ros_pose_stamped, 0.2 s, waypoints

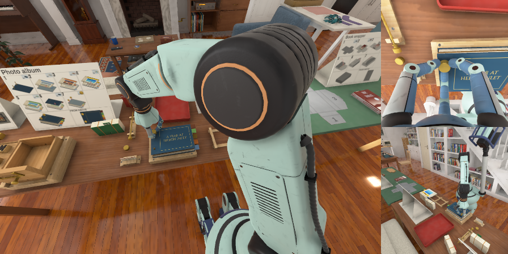R 399 308 924, -1 0 -100, -53 -85 0, 21, tips 0 -18 147, 16 9 147, -16 9 147. Base. Head -10 55. Camera 49 198 1421, 57 -10 -82, -17 -98 0
pose: {position: {x: 0.3994, y: 0.3080, z: 0.9236}, orientation: {x: 0.962, y: -0.274, z: -0.003, w: 0.001}}
gripper: {position: 0.0207}
thumb: {thumb_x: 0.0000, thumb_y: -0.0181, thumb_z: 0.1468}
index: {index_x: 0.0160, index_y: 0.0091, index_z: 0.1467}
middle: {middle_x: -0.0160, middle_y: 0.0092, middle_z: 0.1468}
base: {forward: 0.0000, left: 0.0000, turn_left: 0.000}
head: {pan: -0.175, tilt: 0.959}

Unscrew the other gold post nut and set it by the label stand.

pose: {position: {x: 0.3994, y: 0.3080, z: 0.9236}, orientation: {x: 0.985, y: -0.171, z: -0.002, w: 0.002}}
gripper: {position: 0.0057}
thumb: {thumb_x: 0.0000, thumb_y: -0.0087, thumb_z: 0.1428}
index: {index_x: 0.0055, index_y: 0.0034, index_z: 0.1412}
middle: {middle_x: -0.0076, middle_y: 0.0045, middle_z: 0.1418}
